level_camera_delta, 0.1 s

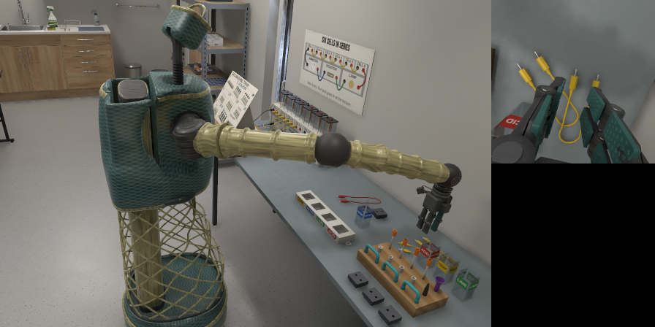R 754 855 1180, -2 100 4, 93 0 38, 32. Base. Camera 957, 2 46 89, 100 -5 0

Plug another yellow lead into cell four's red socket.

R501526497499497499500 B500500500
